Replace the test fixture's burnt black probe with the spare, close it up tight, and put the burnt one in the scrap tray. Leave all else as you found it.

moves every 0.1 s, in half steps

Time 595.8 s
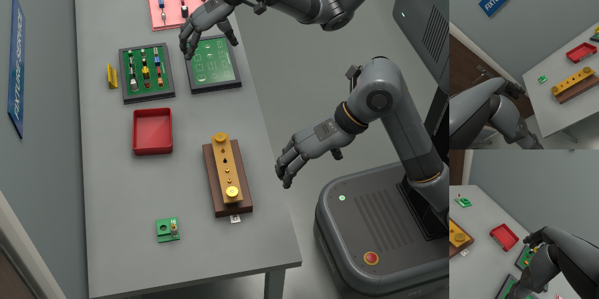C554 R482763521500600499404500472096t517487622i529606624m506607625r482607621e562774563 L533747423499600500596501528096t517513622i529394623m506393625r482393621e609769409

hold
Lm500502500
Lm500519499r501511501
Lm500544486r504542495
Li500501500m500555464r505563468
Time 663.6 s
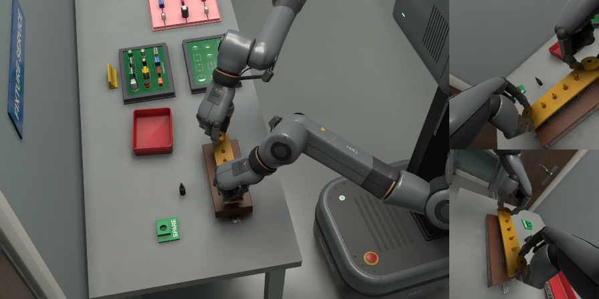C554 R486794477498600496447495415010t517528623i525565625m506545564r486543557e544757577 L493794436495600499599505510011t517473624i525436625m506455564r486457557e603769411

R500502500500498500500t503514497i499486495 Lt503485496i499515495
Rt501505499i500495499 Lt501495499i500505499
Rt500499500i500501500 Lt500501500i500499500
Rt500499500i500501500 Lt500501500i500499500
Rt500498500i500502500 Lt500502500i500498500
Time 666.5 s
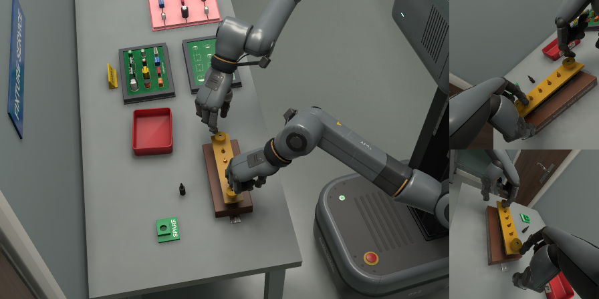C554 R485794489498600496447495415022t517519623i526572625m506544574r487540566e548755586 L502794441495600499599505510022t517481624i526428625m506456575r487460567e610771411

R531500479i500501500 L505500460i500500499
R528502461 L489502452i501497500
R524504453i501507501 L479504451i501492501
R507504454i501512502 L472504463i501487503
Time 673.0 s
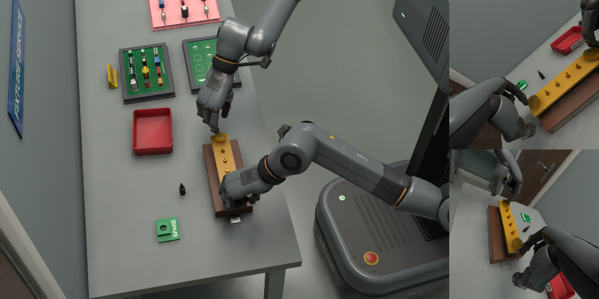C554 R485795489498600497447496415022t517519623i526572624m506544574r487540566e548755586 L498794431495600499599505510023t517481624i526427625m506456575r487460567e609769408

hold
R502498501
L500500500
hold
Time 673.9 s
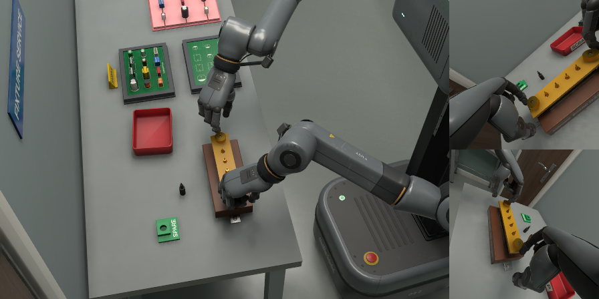C554 R486794489498600497447496415022t517519623i526572624m506544574r487540566e548755586 L497794432495600499599505510023t517481624i526427625m506456575r487460567e608769409

R515498494 L499498515
R515498493i500502501 L501500515
R513500492i501504501 L501500515
R513500492i501506501 L501500515i500505500
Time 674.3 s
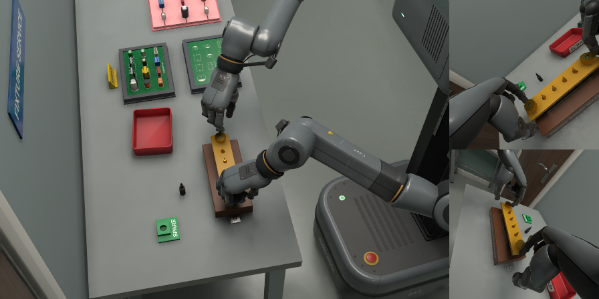C554 R488794488498600497447496415020t517519623i525569624m506544574r487540566e549755586 L497794434495600499599505511025t517481624i526422625m506456575r487460567e607769410

R515500493 L501500515i500507500
R514500490i501508501 L502500513i499509500e497498497
R513500487i501508501 L504500512i499509499
R511500487i501509501 L507502511i499510499
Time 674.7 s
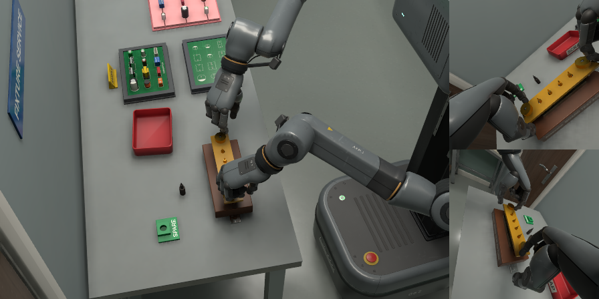C554 R491794487498600497447496415021t517519623i526569624m506544574r487540566e549756586 L497794437495600499599505510025t517481624i526423626m506456575r487460567e606769410

R509500486i501510501 L507502511
R505500485 L508502507i499510498
R503500484i501511501 L511502504i499510498
R501500484 L512502502
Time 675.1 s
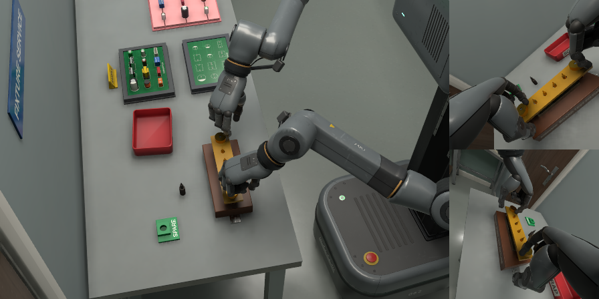C554 R493794485498600496447496415021t517519623i526571624m506544574r487540566e549757585 L498794440495600500599505510023t517481624i526427625m506456575r487460567e607770411

R499500485i501511501 L513502500
R494500487i501509501 L511502499
R494500487 L511502498i500503499
R493500489i500502500 L511500498i500501500
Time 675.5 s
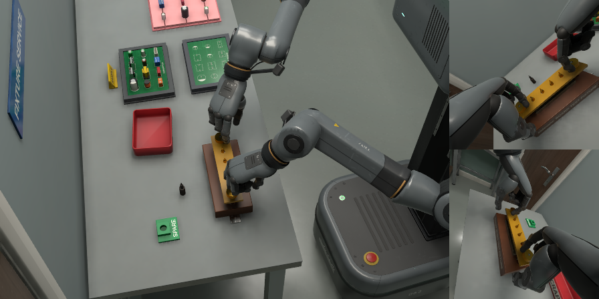C554 R492794482498600496448496415026t517519623i527581626m506544574r487540566e548757582 L500794440495600500599505510020t517481624i525433624m506456575r487460567e608770411

R492500493i500499500 L512500496i500499500
R490500492i500494500 L511500493i500498501
R489500494i500493499 L509502492i500497501
R490500499i500493499 L508502490i501496501
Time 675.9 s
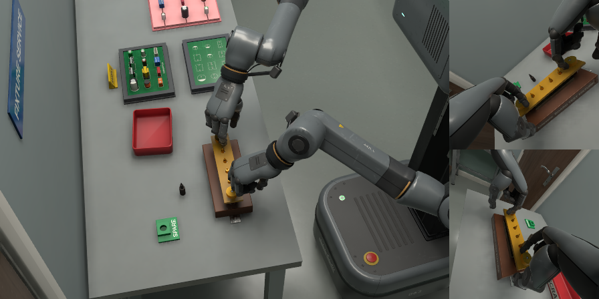C554 R490794480498600496448496415025t517519623i526577625m506544574r487540566e547757580 L503794440495600500599505510020t517481624i525432625m506456575r487460567e611771410

R487500502i500494499 L506500487
R484500503 L505500487i501495500
R484500505i500494499 L502500488i501494500
R484500509 L500502487
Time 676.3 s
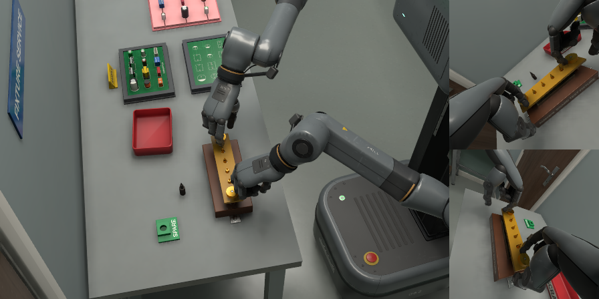C554 R489794479498600496448496415024t517519623i526576625m506544574r487540566e546757579 L504794438495600500599505510020t517481624i526431624m506456575r487460567e613770409

R485500512i500493499 L500502487i501493501
R485500512i499491499 L498502487i501491502
R487500513i499489499 L496502486
R489502515i499488499 L494502487i501490501
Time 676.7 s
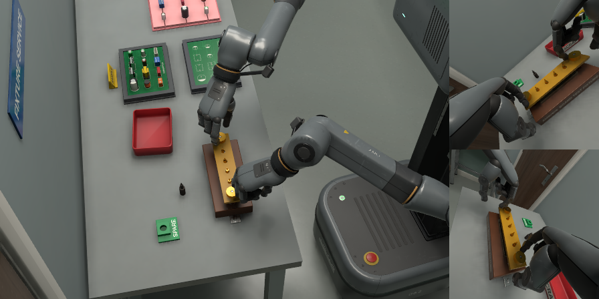C554 R486794481498600496448496415026t517519623i526579625m506544574r487540566e545756580 L505794435495600500599505510020t517481624i526431624m506456575r487460567e614770408

R490502516i499487498 L493502489i501489501
R492502516i499486498 L491502490i501488501
R494504517i499485498 L488502492i501488501
R498506518i499484497 L487500494i501488501
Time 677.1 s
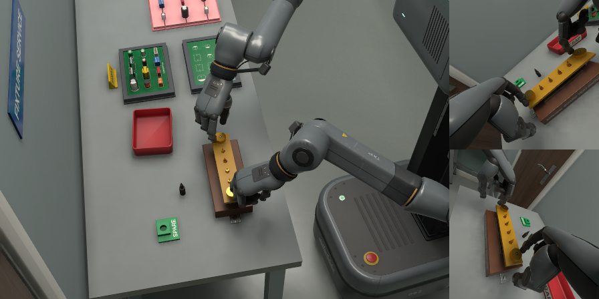C554 R484793483497600496447495415025t517519623i526577625m506544574r487540566e545755581 L504794432495600499599505510021t517481624i526430624m506456575r487460567e613769407

R500506519 L487500495i501487501
R506508515i499488498 L486500497i501487501
R508510513 L485500501i501487501
R509506511i500497500 L484500505
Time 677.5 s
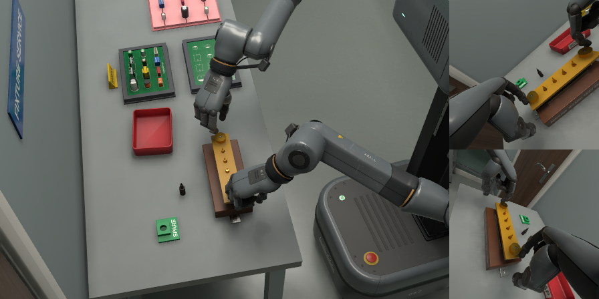C554 R484794486497600496447495415018t517519623i525564623m506544574r487540566e546755583 L502794431495600499599505510023t517481624i526425625m506456575r487460567e611769407

R509502510i501504501 L485500507
R508502507i501509502 L484500509i501491501
R508502507i501509501 L485502512i501495500
R509498503i501508501 L490500511i500502500
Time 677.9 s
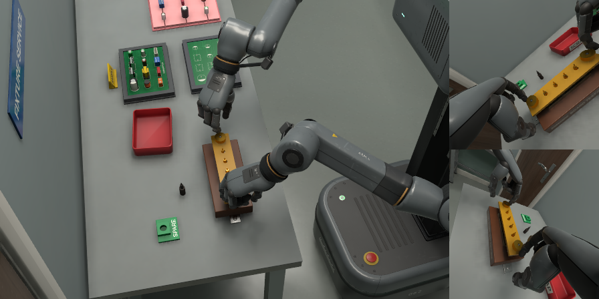C554 R486794488498600496447496415020t517519623i525568624m506544574r487540566e548755585 L498794432496600499599504510028t517481624i527417626m506456575r487460567e609769408

R513498500i501507501 L495498509i499508500
R514500496 L496498507i499509500
R515500493 L497500509i499509499
R518500491i501505500 L498500512i499508499
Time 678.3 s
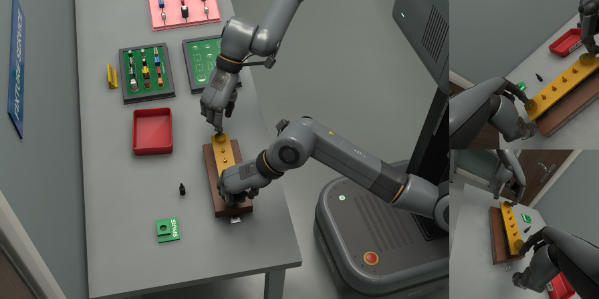C554 R487794488497600497447496415022t517519623i526571625m506544574r487540566e549756586 L497794434495600499599505510026t517481624i526421626m506456575r487460567e607769409

R518500489i501507500 L502500513i499508499
R518500489i501508501 L504500514i499509499
R515502486 L504500512i499510498
R511502487500498500500i501509501 L506502513i499511498
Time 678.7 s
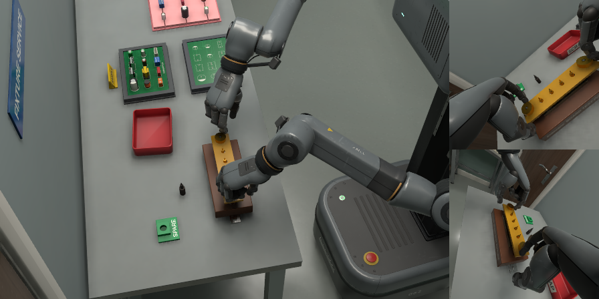C554 R490794487498600497447496415021t517519623i526569624m506544574r487540566e549756586 L497794436495600499599505511025t517481624i526422626m506456575r487460567e606769410

R511502487i501510501 L507502515i499512498
R511502487i501512502 L509502516
R510502484i501513502 L510500508i499512498
R506500481i501513502 L511502504
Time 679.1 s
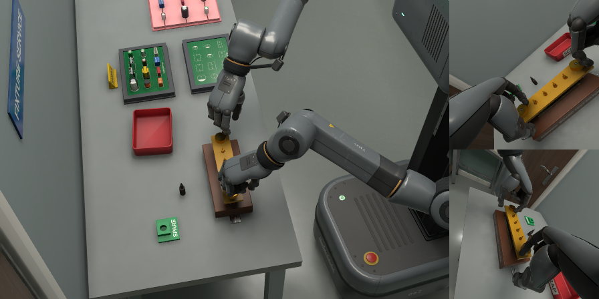C554 R492794486497600497447496415021t517519623i526570625m506544574r487540566e549757585 L498794440495600499599505510022t517481624i526428625m506456575r487460567e606770411

R503500478 L512502502
R496500482i501512500 L513502498
R494500487i501508500 L511502498i500501500
R491500489i501506500 L511502499i500497501
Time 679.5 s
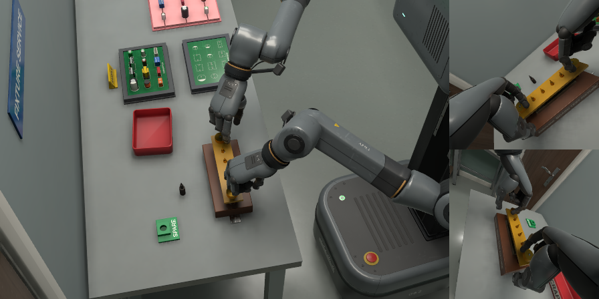C554 R493794482498600496448496415026t517519623i527580626m506544574r487540566e548758583 L500794440495600500599505510019t517481624i525435623m506456575r487460567e608770411

R491500490i500497500 L511502498i501496501
R492500493i499492499 L510502495i501495501
R491500495i499491499 L511500493i501496501
R489500496i500493499 L510500491i500497500
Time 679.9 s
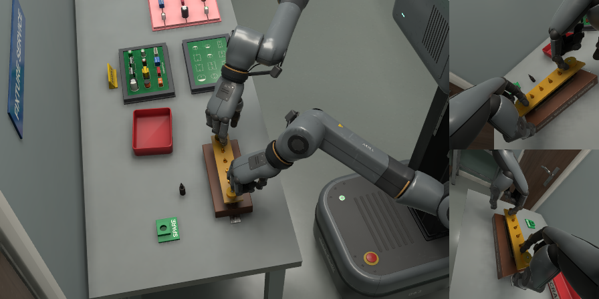C554 R491794480498600496448496415025t517519623i526578625m506544574r487540566e547757581 L502794440495600500599505510022t517481624i526428625m506456575r487460567e610771410

R487500500i500494499 L507500486i500498500
R487500502i500494499 L506502483
R484500503 L505502480
R481500506i500494500 L501502477i500498500
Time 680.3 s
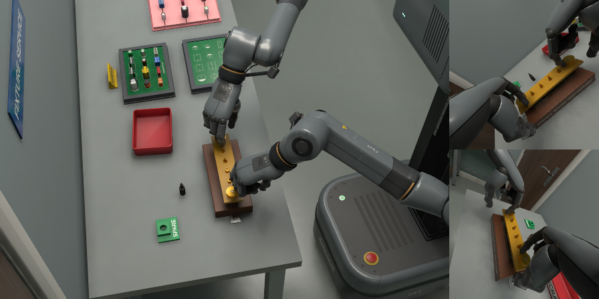C554 R489794480498600496448496414024t517519623i526576625m506544574r487540566e546757580 L504794439495600500600505509022t517481624i526428625m506456575r487460567e612771410

R502500501 L496502501498498499500
Ri499492499
Ri499492499 L497500503500498500500i500497501
R499502504
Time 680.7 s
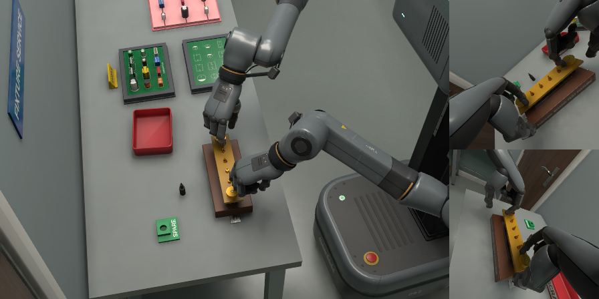C554 R489794479498600496448496415023t517519623i526574625m506544574r487540566e546757580 L504794439495600500599505509022t517481624i526428625m506456575r487460567e612771410

hold
hold
R501490503t500496500i500498499 L496486501t500504500i501493500
R503478503i500499499 L489474501
